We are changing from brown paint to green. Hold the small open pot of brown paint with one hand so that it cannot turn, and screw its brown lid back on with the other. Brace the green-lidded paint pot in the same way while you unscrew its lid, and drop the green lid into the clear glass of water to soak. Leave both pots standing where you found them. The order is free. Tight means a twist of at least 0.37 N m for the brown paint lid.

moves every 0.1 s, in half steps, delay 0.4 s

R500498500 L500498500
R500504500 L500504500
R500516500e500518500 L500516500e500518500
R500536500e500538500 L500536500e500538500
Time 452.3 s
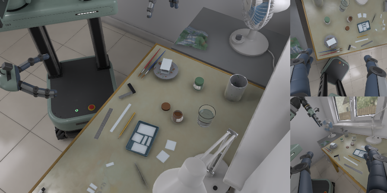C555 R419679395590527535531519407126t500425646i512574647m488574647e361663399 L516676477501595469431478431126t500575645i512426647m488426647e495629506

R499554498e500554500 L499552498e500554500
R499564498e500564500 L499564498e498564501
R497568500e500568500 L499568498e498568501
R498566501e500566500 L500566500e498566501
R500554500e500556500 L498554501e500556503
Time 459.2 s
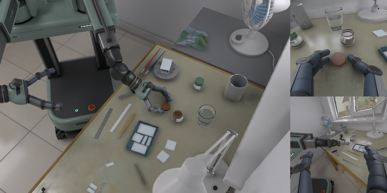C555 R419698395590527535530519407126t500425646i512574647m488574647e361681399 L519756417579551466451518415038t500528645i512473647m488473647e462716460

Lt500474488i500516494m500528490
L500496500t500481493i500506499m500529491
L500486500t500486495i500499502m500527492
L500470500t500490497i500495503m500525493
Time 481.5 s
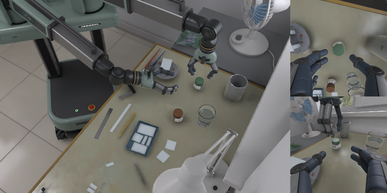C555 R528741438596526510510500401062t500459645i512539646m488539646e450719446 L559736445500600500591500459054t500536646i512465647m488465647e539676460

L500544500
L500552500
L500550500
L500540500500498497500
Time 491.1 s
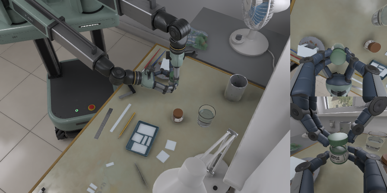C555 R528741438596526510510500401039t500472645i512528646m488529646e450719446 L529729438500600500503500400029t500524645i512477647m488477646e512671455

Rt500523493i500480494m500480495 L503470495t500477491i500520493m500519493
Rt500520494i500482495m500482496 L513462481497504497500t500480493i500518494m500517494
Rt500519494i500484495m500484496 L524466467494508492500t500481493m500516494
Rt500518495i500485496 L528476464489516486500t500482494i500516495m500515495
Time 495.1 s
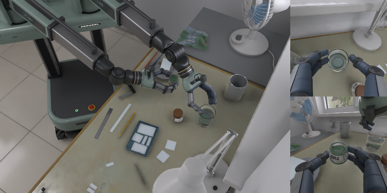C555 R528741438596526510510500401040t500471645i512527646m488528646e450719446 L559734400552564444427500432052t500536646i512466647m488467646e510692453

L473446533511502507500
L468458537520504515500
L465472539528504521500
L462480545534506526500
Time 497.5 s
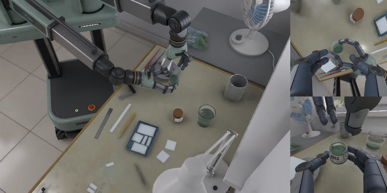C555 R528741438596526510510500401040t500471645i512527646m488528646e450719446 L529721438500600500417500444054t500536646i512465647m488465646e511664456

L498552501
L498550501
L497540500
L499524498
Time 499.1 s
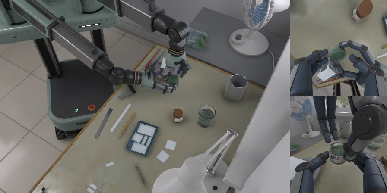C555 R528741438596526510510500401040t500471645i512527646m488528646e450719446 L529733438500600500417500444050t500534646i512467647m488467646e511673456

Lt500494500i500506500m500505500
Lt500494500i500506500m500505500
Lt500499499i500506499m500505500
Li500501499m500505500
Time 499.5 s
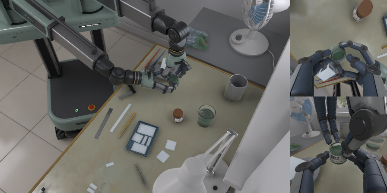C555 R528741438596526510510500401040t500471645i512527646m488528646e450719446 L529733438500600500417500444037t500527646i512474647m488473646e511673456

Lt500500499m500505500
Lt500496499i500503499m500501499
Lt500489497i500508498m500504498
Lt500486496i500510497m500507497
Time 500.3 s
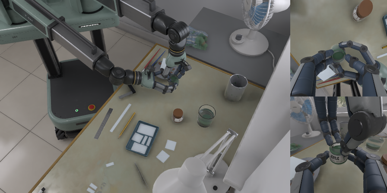C555 R528741438596526510510500401040t500471645i512527646m488528646e450718446 L529733438500600500417500444027t500524645i512479646m488479646e511673456

hold
Rt500508498i500494499m500494499 Lt500486495i500512496m500510497
Rt500499500i500499500m500499500 Lt500485495i500513496
Rt500498500i500502500m500502500
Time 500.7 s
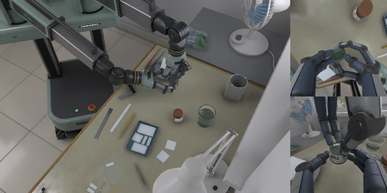C555 R528741438596526510510500401040t500471645i512528646m488528646e450718446 L529733438500600500417500444026t500523645i512479646m488480646e511673456

Rt500496500i500504500m500504500
Rt500491500i500511500m500510500
Rt500491500m500510500
Rt500494500i500507500m500507500
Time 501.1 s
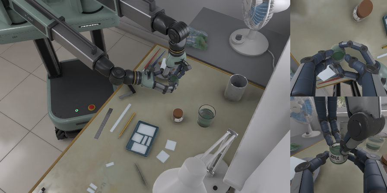C555 R528741438596526510510500401043t500469645i512528647m488529647e450718446 L529733438500600500417500444026t500523645i512479646m488480646e511673456

Rt500498500
L504496499
L516494500
R492494499 L532492505
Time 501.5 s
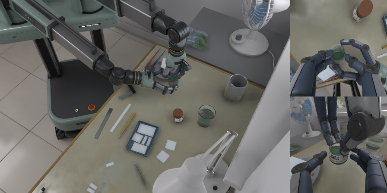C555 R528741438596526510510500401060t500461645i512538647m488538647e450718446 L529733438500600500417500444026t500522645i512479646m488480646e511673456

R483488498 L550490508
R466478497 L570492512
R449466495 L586496517
R435458494 L599506522t500484494i500515495m500512496
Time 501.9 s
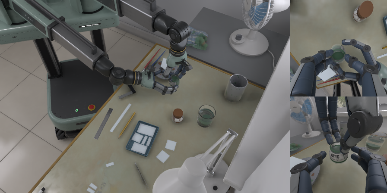C555 R528741438596526510510500401062t500460645i512539647m488539647e450719446 L530732438500600500417500444026t500522645i512479646m488480646e512673456

R430454493 L604516526t500482493i500517494m500514496
R437456493 L594534526t500480492i500518493m500515495
R448464494 L575552521
R465476495 L551564515t500483493i500517494m500513495
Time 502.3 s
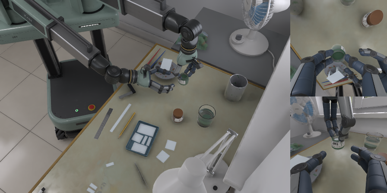C555 R523738437596526510510500401062t500460645i512539647m488539647e446716446 L542732440500600500417500444025t500522645i512479646m488480646e521672456

R480486498 L528564508t500487496i500514496m500510497
L511554504t500485495i500515495m500512496
L501540502t500486495i500514495m500511496
L500526500t500486495
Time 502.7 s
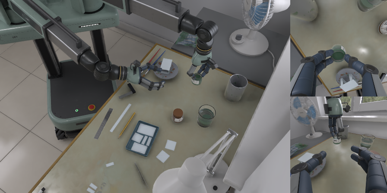C555 R513731436596526510510500401062t500460645i512539647m488539647e436710446 L557738444500600500417500444025t500522645i512480646m488480646e536677459

hold
Lm500510497
hold
hold
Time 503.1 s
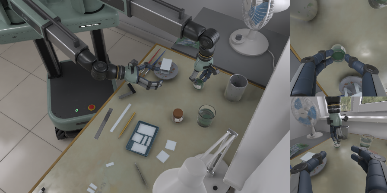C555 R511730436596526510510500401062t500460645i512539647m488539647e434709446 L559747444500600500417500444025t500522645i512480647m488480646e539685459

Lt500493498i500507498m500505499
Lt500501500i500501500m500501500
L497496500t500502500i500498500m500498500
Lt500504500i500496500m500496500
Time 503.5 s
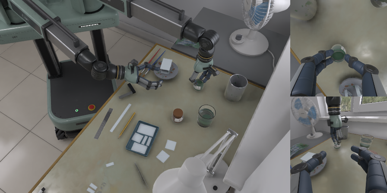C555 R511730436596526510510500401062t500460645i512539647m488539647e434709446 L559748444500600500417500444025t500522645i512480647m488480646e539686459

L497494500t500510500i500488500m500489500
L499492498t500519500i500479500m500480500
L500484500t500515500i500484500m500484500
L500476500t500509500
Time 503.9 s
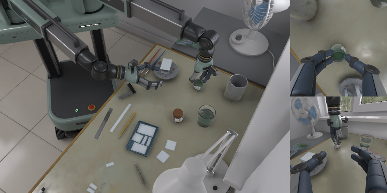C555 R511730436596526510510500401062t500460645i512539647m488539647e434709446 L559748444500600500417500444029t500525645i512478647m488478647e539686459

L498454501
L497434500
L497412500
L497398500
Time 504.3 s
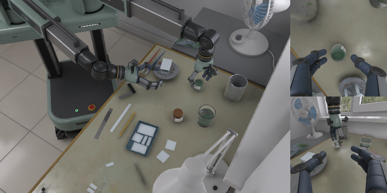C555 R511730436596526510510500401062t500460645i512539647m488539647e434709446 L559747444500600500417500444063t500541645i512461647m488461647e539686459

L499398498501500502500
L500408500
L500426500
L498446501
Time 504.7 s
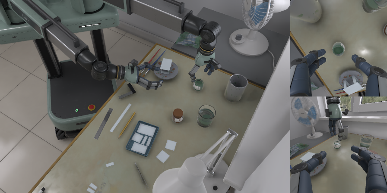C555 R511730436596526510510500401062t500460645i512539647m488539647e434709446 L559736444500600500417500444065t500542645i512459647m488459647e539678459

L497468500
hold
hold
hold
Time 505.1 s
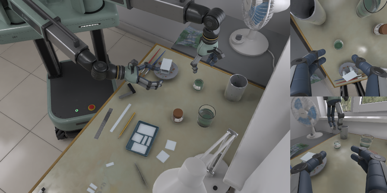C555 R511730436596526510510500401062t500460645i512539647m488539647e434709446 L559722444500600500417500444066t500542645i512459647m488459647e539665459

hold
hold
hold
hold
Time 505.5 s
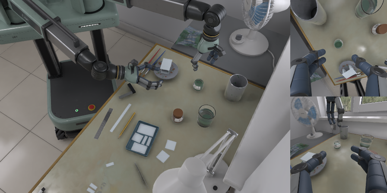C555 R511730436596526510510500401062t500460645i512539647m488539647e434709446 L559720444499600500417500444066t500542645i512459647m488459647e539662459

hold
hold
hold
hold
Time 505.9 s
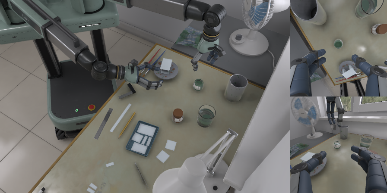C555 R511730436596526510510500401062t500460645i512539647m488539647e434709446 L559720444499600500417500444066t500542645i512459647m488459647e539662459

hold
hold
hold
hold
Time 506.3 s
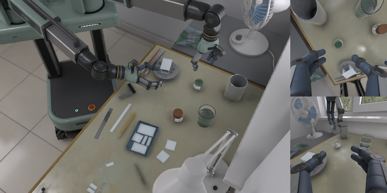C555 R511730436596526510510500401062t500460645i512539647m488539647e434709446 L559720444499600500417500444066t500542645i512459647m488459647e539662459

hold
hold
hold
hold
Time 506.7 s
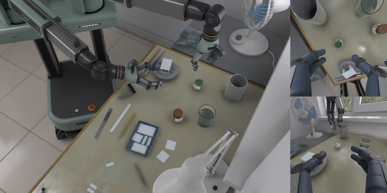C555 R511730436596526510510500401062t500460645i512539647m488539647e434709446 L559720444499600500417500444066t500542645i512459647m488459647e539662459

done
